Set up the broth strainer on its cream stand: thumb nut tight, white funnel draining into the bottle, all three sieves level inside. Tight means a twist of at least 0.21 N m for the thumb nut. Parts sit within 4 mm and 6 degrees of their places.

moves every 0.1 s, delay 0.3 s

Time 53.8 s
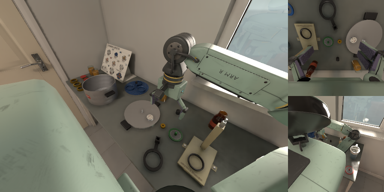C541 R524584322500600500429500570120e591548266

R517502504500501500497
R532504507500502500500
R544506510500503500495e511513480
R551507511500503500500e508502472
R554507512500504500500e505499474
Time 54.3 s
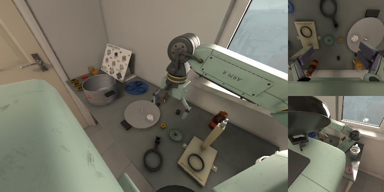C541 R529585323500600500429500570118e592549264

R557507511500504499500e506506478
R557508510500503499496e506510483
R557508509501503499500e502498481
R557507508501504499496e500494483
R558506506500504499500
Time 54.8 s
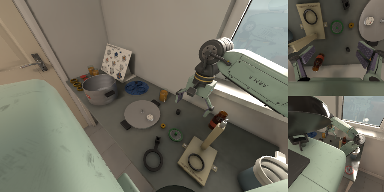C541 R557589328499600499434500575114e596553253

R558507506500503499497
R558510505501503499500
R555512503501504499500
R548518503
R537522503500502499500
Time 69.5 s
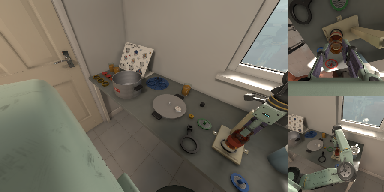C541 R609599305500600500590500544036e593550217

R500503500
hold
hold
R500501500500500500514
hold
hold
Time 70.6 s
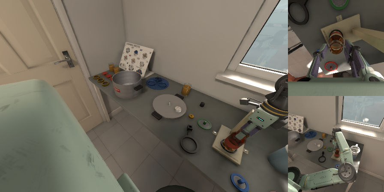C541 R609604305500600500590500544050e594552217

R500493500
R498485501500501500500
R487478508500506500500
R475477516500511500496
R465482523500515500500e502494521
R460491526500518500495e504499524
R459503526500519500500e503498525
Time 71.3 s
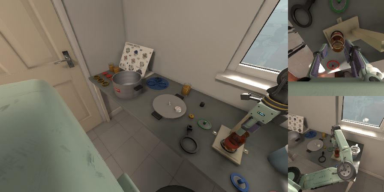C541 R605598308500600500592500539050e593550218

R460511525500519500500e505504526
R461520525500519501500e506508527
R463527524500520501495e506510528
R466533522500520500500e505510527
R470537519501519500500e504510524
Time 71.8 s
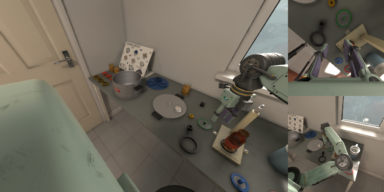C541 R585597321501600500600499507045e594547231

R478539514501516500500
R486538509501514501500
R493529505501509501500
R497519502501506500500
R499511500
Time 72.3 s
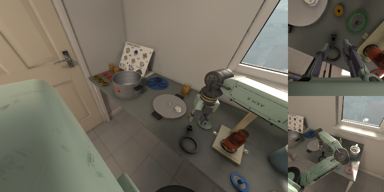C541 R570616331500600499597499474040e597552244

R500507500500501500500
hold
hold
hold
R499505500
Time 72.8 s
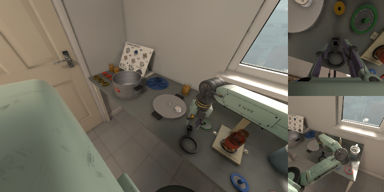C541 R568624332500600500594500467040e597555246

R499511500
R499517500500501500500
R499519500
R500517500500500500500
R500512500
R500506500
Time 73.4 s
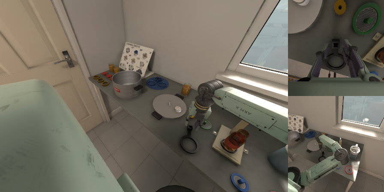C541 R568628332500600500594500466040e598557247

R500504500
hold
hold
R500500500500500500469
hold
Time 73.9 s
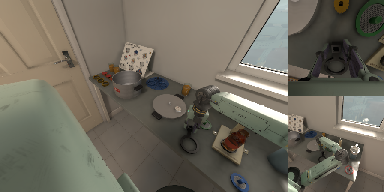C541 R568634332500600500594500466040e599560248

hold
hold
hold
hold
hold
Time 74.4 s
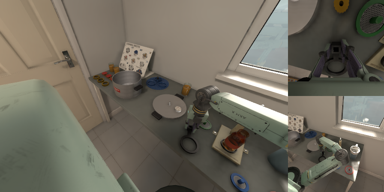C541 R568634332500600500594500466025e599560248

hold
hold
hold
R502493499500501500500
R505485499
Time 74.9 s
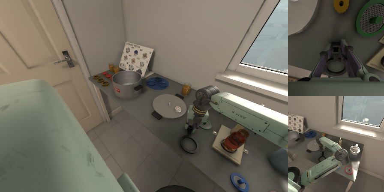C541 R568634332500600500594500466025e599560248

R512472498500503500500
R518463497500505500500
R523456497500507500500e496486488
R526453496500507500500e499497490
R527453496499507500500e499498493
R528454496499507500500
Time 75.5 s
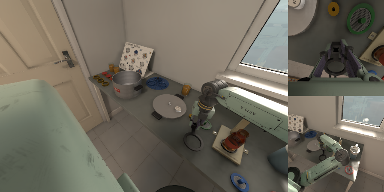C541 R573624331500600500593500462025e598555244

R528455496499507500500
R529456495500508500500
R532456495500508500500
R533458495499507500500
R535460495499507499500
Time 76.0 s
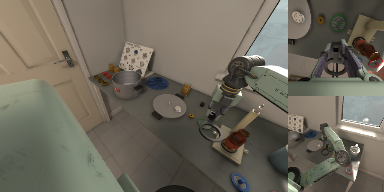C541 R587599329500600500587500451025e596550240

R538463494500508499500
R542467493500508499500
R543472493500508499500
R542480494500507499500
R537489495500506500500
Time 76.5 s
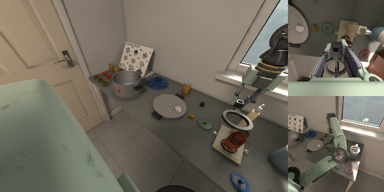C541 R605577326499600500579501439025e592542240

R524500496499504499500
R513508498499502499500
R505509500
R502506500
R500503500
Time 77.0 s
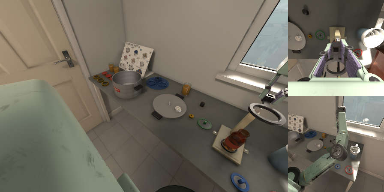C541 R624568323499600500572501430025e591540246

hold
hold
R500506500
R500512500
R500516500
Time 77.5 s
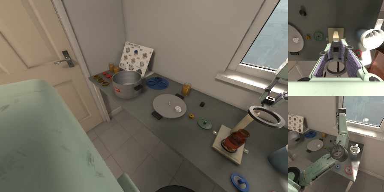C541 R626571323500600500571500430025e592541245

R499517500
R499516500
R500515500
R500513500
R500511500
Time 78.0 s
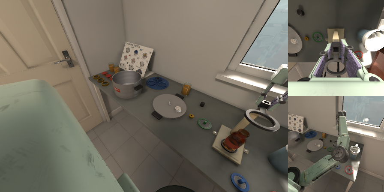C541 R626577323500600500571500430025e593544243

R500507500
R500504500
hold
hold
R500502500500500500513
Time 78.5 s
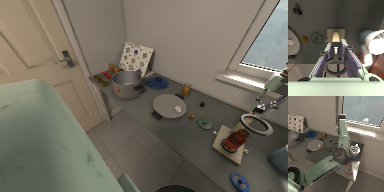C541 R626583323500600500571500430025e594546241

hold
hold
hold
R500499500
hold
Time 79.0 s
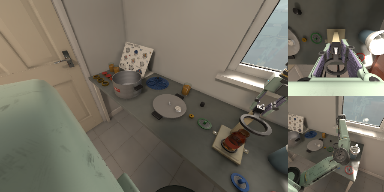C541 R626584323500600500571500430033e594547241

hold
hold
R500493500
R500484500
R499471500500498500500
R496464502500496500500
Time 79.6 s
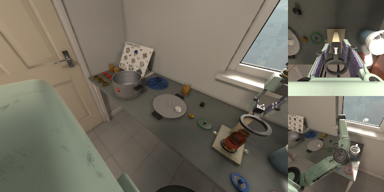C541 R626584323500600500571500430038e594547241

R489470507500490500500
R481484513500484500500
R475497517500481500500
R471503519500480500500
R470507520500480500500
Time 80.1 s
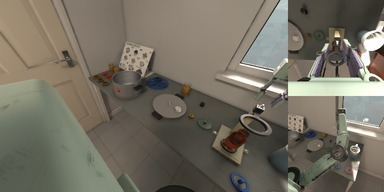C541 R624570324500600500576500435038e592541246

R471508519500481500503
R469509520500481500500
R469510520500481500500
R470510520500481501500
R470510520500481501500
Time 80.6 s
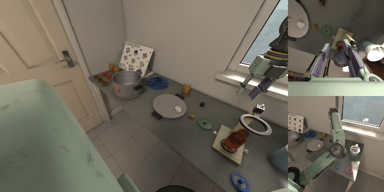C541 R609572333500600500594500466038e591542251

R470510520500481500500
R470511519500481500500
R473517518500481500500
R477524515500481501500
R482531512500481501500
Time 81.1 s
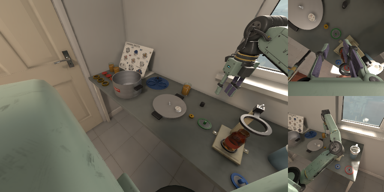C541 R593577344500600500600500500041e591544258

R486537510500480500500
R489543507500480500500
R492547505501481500500
R494550504501482500500
R496552503500482500500
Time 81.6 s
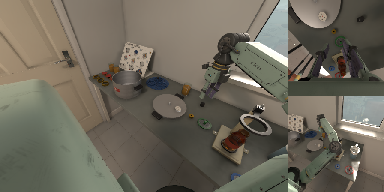C541 R582590352500600499594500535041e593552265

R497547502500484501500
R498539501500487501500
R499528500500491500500
R500517500500495500500
R500510500501497500500
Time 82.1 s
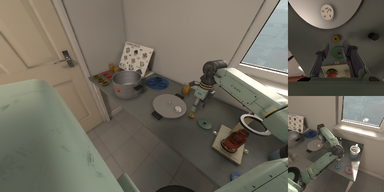C541 R579616354500600500577500563041e596566266

R500505500501498500500
R500502499
hold
hold
hold
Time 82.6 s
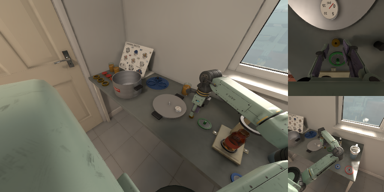C541 R579626354500600500570500571041e597571265

R500504500
R500510500
R500515500
R500517500
R499515500
R500510500
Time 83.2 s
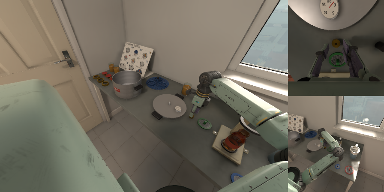C541 R579628354500600500570500571041e598572265

R500506500
R500504500
hold
hold
R500500500500500500472
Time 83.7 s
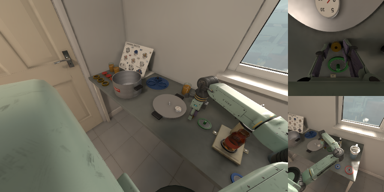C541 R579634354500600500570500571041e598575265

hold
hold
hold
hold
hold
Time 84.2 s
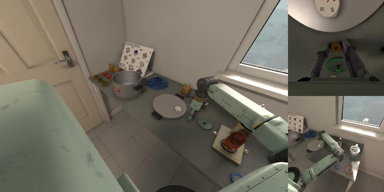C541 R579635354500600500570500571033e598575265

hold
hold
R500492500500497500500
R500483499500494500500e500496499
R501469499500490500500
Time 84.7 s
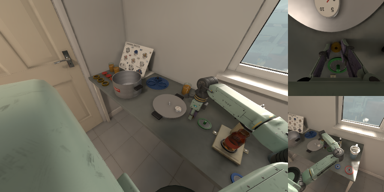C541 R579635354500600500570500571028e598575265

R502458499500485500500
R503451499500482500500
R504451497499481500500
R506454496499481500500
R508456495500480500500e495475496
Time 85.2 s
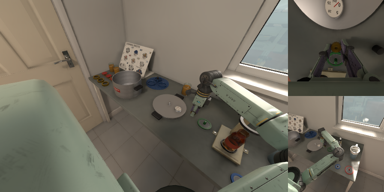C541 R579623353500600500559500580028e598571265

R510459493500480500500e494471493
R512463492500481500500e495477493
R515468491500481500500
R518472489500480499500
R520477487500481499500
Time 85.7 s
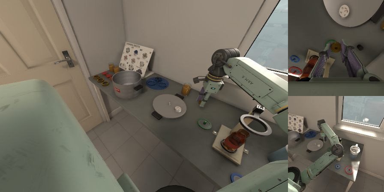C541 R582599351500600500527500596028e595558263

R523480485500481500500
R525483484499481500500
R525485484499480500500
R525485483500480500500e498487485
R525485483500481500500e497485485
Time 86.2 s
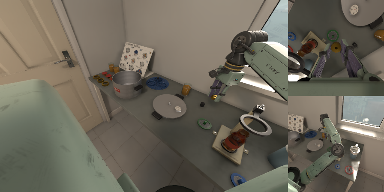C541 R592585345500600500492499600028e595553259

R526485482500481499500
R526487483500480499500
R527488483500480499500
R526488484500481500500
R527489483500481500500
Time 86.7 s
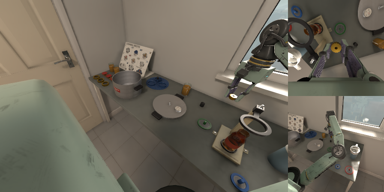C541 R605577336499600500458500591028e595549252

R526491483500481500500
R523494484499482499500
R518497488499484499500
R512501492500488499500
R508503495500492500500
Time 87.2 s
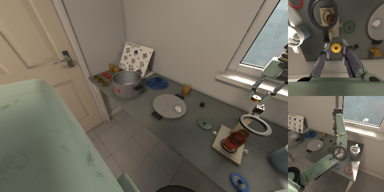C541 R619571326499600500429499570028e595549248

R504504498500495500500
R501504499
hold
R500500500500500500500
hold
